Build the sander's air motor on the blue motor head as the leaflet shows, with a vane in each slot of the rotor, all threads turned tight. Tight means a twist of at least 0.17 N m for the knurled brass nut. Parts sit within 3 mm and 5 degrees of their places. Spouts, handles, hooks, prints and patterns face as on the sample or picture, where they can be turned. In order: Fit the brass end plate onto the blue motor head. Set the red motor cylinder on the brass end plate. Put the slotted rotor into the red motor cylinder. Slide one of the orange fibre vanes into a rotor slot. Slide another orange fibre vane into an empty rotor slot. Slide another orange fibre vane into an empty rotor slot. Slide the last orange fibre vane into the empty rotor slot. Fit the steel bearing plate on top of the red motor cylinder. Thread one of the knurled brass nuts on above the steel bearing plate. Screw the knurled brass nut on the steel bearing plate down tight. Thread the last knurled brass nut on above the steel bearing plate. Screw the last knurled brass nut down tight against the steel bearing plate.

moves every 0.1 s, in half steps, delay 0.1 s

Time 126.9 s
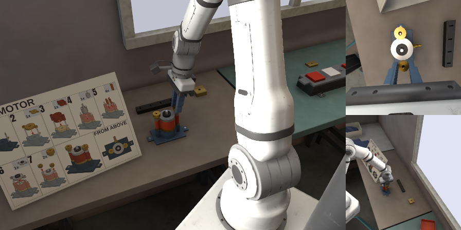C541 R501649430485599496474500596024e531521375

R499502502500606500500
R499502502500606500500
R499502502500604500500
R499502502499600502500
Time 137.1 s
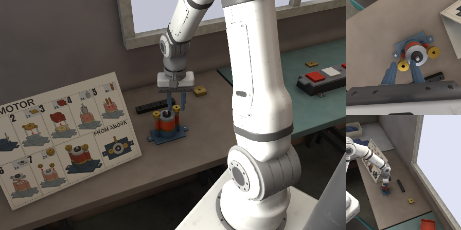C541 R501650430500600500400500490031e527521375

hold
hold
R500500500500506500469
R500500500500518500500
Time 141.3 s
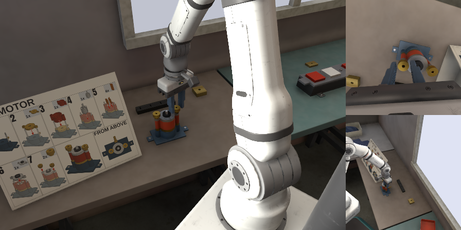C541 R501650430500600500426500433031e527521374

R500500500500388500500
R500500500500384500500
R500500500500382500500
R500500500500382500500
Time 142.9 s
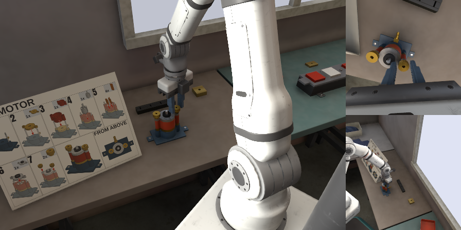C541 R501650430500600500564500576031e527521375

R501500498500384500500
R500500500500384500500
R500500500500382500500
R500500500500382500500
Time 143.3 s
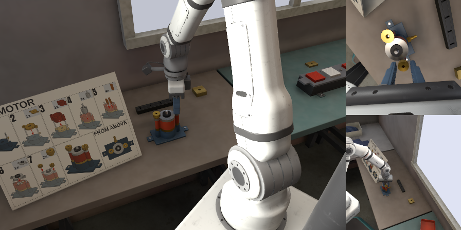C541 R501650430500600500488500599031e527521375

R500498500500382500500
R500498500500384500500
R500500500500384500500
R500500500500382500500
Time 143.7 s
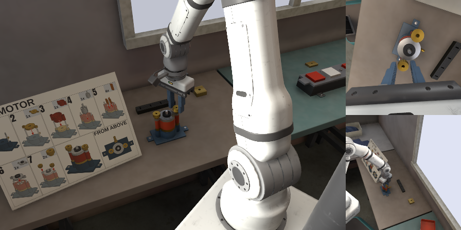C541 R501650430500600500418500558031e527521375

R500500500500382500500
R500500500500390500500
R500500500500430500500
R500500500500472500500
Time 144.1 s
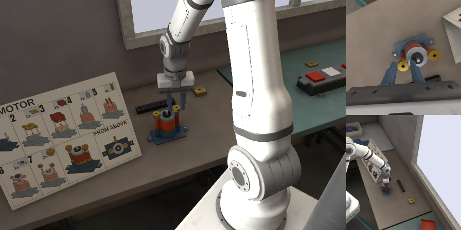C541 R501650430500600500401500483031e527521375

hold
hold
R500500500500506500469
R500500500500518500500
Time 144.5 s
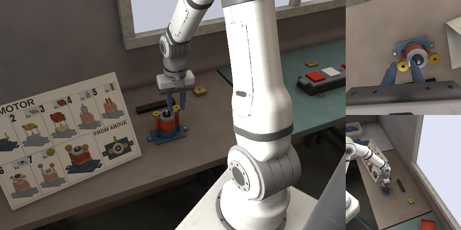C541 R501650430500600500402500478031e527521375

R500500500500554500500
R500498500500592500500
R500498500500614500500
R500498500502618501500
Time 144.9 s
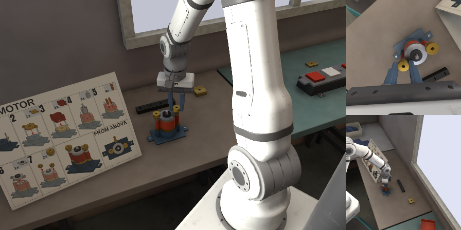C541 R501650430500600500403500523024e527521375

R500498500500618500500
R500498500500616500500
R500498500500616500500
R500498500500618500500
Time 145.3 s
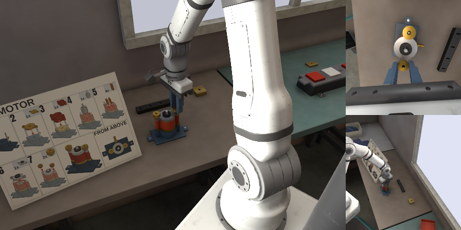C541 R501650430500600500451500587024e527521375

R500498500500618500500
R500498500500618500500
R500498500500618500500
R500500500500618500500
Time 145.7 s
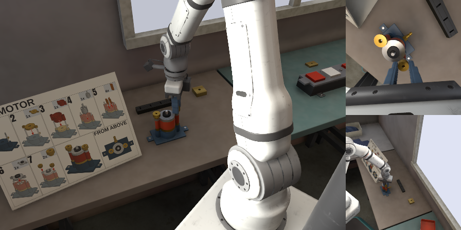C541 R501650430500600500532500595024e527521375

R499498502500616500500
R499498502500616500500
R499498502500618500500
R499498502500618500500
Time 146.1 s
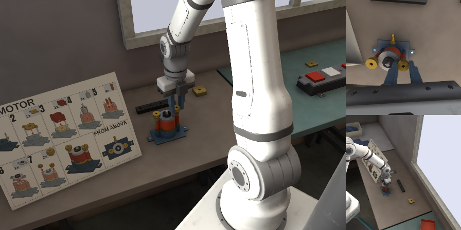C541 R501650430500600500591500540024e527521375

R499500502500618500500
R499500502500618500500
R499500502500618500500
R500498500500616500500
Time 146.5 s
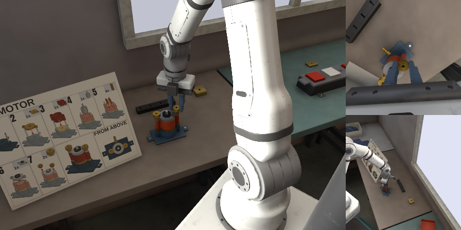C541 R501650430500600500591500459024e527521375

R500498500500616500500
R500500500500618500500
R500498500500618500500
R500498500500618500500
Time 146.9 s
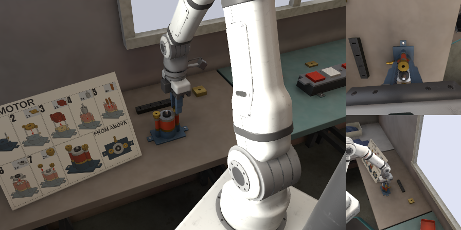C541 R501650430500600500532500405024e527521375

R500498500500618500500
R500498500500616500500
R500500500500616500500
R500500500500610500500
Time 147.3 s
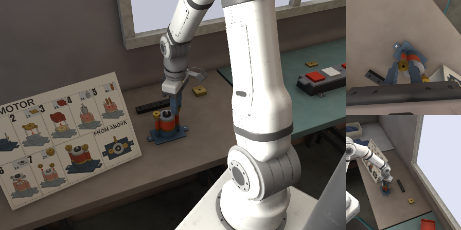C541 R501650430500600500452500412024e527521375

R500500500500572500500
R500498500500530500500
hold
hold
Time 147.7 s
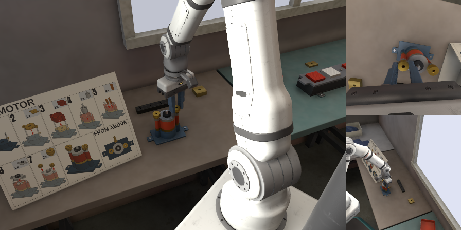C541 R501650430500600500420500440024e527521375

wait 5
R500496500500494500510
R500496500500482500507
R500496500500444500500
R500498500500408500500
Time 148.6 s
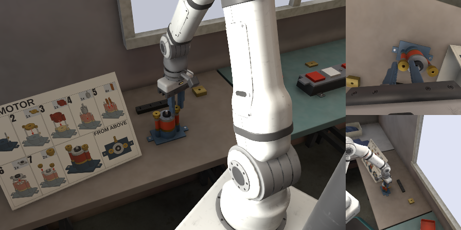C541 R501650430500600500426500433030e527521375

R500500500500388500500
R501500498500384500500
R501500498500382500500
R500500500500382500500
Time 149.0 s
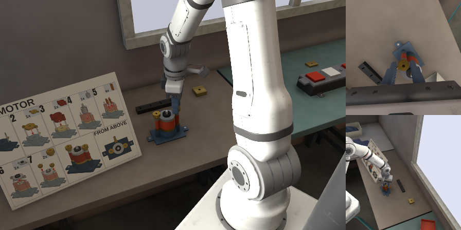C541 R501650430500600500494500400031e527521374

R500500500500382500500
R500500500500382500500
R501500498500382500500
R500500500500384500500
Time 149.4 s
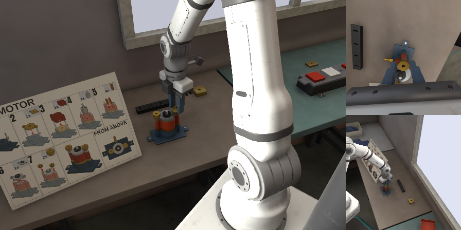C541 R501650430499600500570500429031e528521374

R500500500500384500500
R500500500501382498500
R500500500501382498500
R500500500500382500500
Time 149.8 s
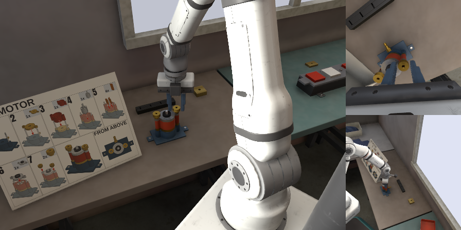C541 R501650430500600500600500504031e527521375

R500498500500384500500
R502498501500384500500
R500500500500382500500
R500500500500382500500
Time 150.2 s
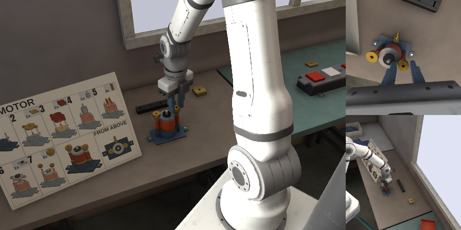C541 R501650430500600500565500576031e528521374

R500500500500382500500
R500500500501384498500
R500500500501384498500
R500500500500382500500
